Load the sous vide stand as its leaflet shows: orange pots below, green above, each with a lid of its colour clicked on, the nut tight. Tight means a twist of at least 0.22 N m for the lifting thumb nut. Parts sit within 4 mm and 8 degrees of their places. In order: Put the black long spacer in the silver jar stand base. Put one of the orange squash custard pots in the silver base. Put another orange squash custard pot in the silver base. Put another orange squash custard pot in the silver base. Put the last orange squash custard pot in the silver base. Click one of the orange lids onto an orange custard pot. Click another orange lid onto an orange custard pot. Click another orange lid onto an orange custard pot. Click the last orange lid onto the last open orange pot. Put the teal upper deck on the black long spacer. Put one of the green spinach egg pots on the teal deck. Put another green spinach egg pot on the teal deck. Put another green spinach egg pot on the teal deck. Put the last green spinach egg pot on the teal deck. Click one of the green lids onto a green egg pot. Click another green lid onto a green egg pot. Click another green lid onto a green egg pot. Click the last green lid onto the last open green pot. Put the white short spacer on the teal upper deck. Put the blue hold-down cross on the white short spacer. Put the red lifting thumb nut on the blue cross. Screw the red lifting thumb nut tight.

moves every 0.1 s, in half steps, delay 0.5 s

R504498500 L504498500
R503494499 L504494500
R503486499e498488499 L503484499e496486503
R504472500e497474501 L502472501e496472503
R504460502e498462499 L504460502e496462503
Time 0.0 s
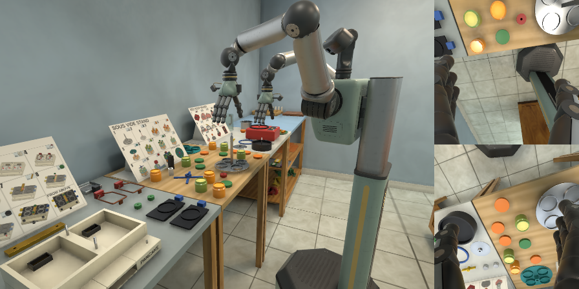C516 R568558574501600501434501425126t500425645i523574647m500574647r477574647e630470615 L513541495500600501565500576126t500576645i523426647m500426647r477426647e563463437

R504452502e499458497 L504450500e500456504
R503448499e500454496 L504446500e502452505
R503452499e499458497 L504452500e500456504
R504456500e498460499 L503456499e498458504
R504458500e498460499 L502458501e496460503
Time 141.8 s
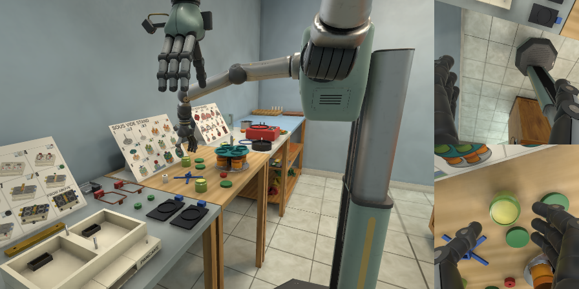C516 R457598559500600500561500579066t500457645i523541647m500541647r477541647e527498548 L485504381499600500531500595126t500576645i523426647m500426647r477426647e553426346

R504524502
hold
R506500501
hold
hold
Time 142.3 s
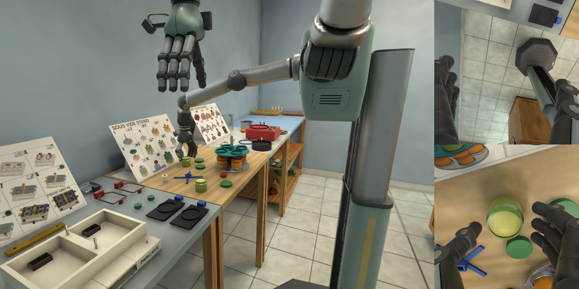C516 R456609559500600500561500579066t500457645i523541647m500541647r477541647e526509539 L485504381500600500531500595126t500576645i523426647m500426647r477426647e553426346

hold
hold
R507496499
R508496497
hold
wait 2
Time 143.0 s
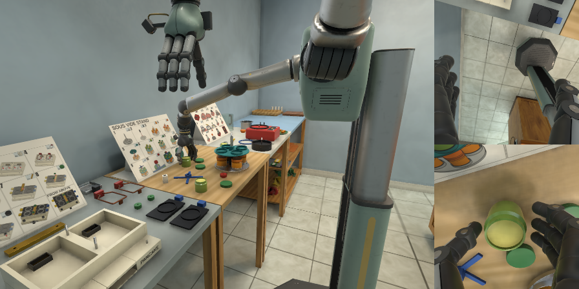C516 R456611559500600501561500579066t500457645i523541647m500541647r477541647e526510538 L485504381499600500531500595126t500576645i523426647m500426647r477426647e553426346

Rt500503500i500497500m500496500r500497500
Rt500505500i500495500m500495500r500495500
Rm500495500
Rt500505500i500495500m500495500r500495500
Rt500505500i500495500m500495500r500495500
Rt500505500i500495500m500495500r500495500
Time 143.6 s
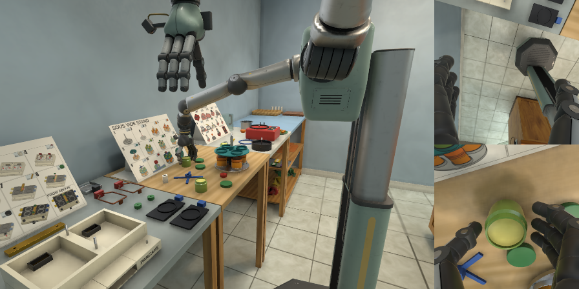C516 R456611559500600501561500579065t500457645i523541647m500540647r477540647e526510539 L485504381500600500531500595126t500576645i523426647m500426647r477426647e553426346

Rt500505500i500495500m500495500r500495500
Rt500500499i500495500m500499500r500495500
Ri500494500r500495500
Rt500499500i500494500r500495500
Ri500494500r500495500
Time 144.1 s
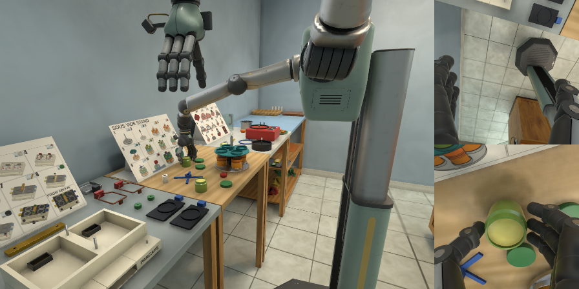C516 R456611559500600501561500579052t500464645i523533647m500533647r477533647e526510539 L485504381500600500531500595126t500576645i523426647m500426647r477426647e553426346

Ri500494500r500495500
Ri500494500r500495500
Ri500499500r500495500
Rr500495500
Ri500501499r500495500
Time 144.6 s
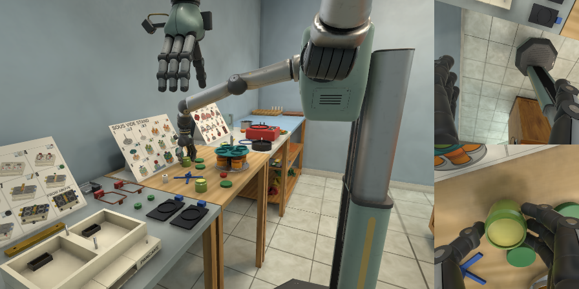C516 R456611559500600501561500579052t500463645i523526647m500533647r477526647e526510539 L485504381500600500531500595126t500576645i523426647m500426647r477426647e553426346

Rt500506499i500495498m500497499r500498499
Rt500512498i500491498m500494499r500496498
Rt500517496i500490497m500492498r500493497
Ri500491498m500493499
Rt500516497i500491498m500492499r500492498
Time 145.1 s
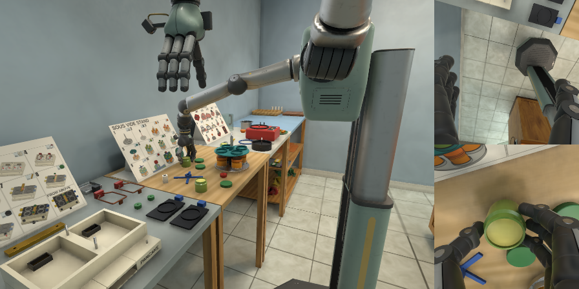C516 R456611559500600501561500579053t500462645i523524647m500533647r477521647e526510539 L485504381499600500531500595126t500576645i523426647m500426647r477426647e553426346

hold
R506484501
R506464501
R516444504499502502500
R536428505498506499500
R551420510498508499500
R571428511500510500500
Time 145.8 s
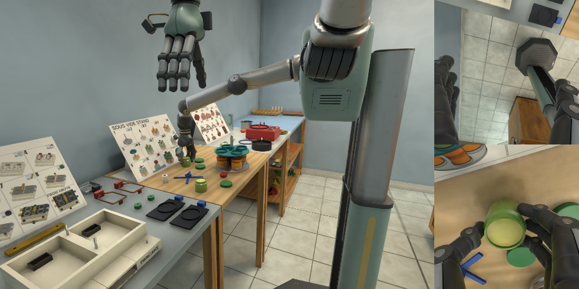C516 R456610559500600500561500579049t500465645i523522647m500531646r477520646e526509540 L485504381500600500531500595126t500576645i523426647m500426647r477426647e553426346

R586440512500512500500
R597446511498514499500
R605446513498516499500
R609446515498518499500
R612446514498518499500e586462560
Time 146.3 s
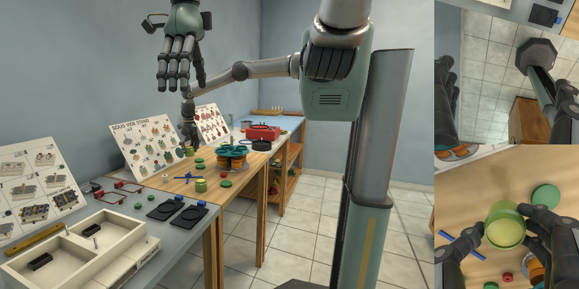C516 R466593561499600501566500575049t500465645i523522647m500531646r477520647e535491564 L485504381500600500531500595126t500576645i523426647m500426647r477426647e553426346

R614454513499518497500e588464552
R611466511499516497500e585468541
R591488506499514497500e566482529
R560512497499510497500e535500515
R530518495
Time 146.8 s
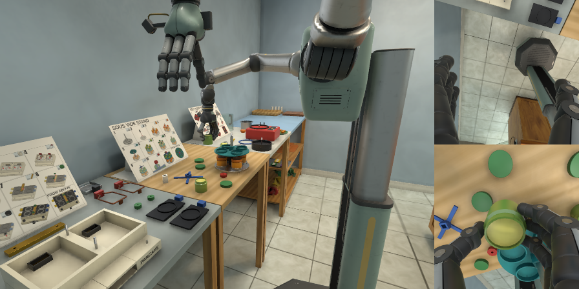C516 R494578564498600501577501564049t500465645i523522647m500531646r477520647e560480587 L485504381500600500531500595126t500576645i523426647m500426647r477426647e553426346

hold
hold
R503498499
hold
hold
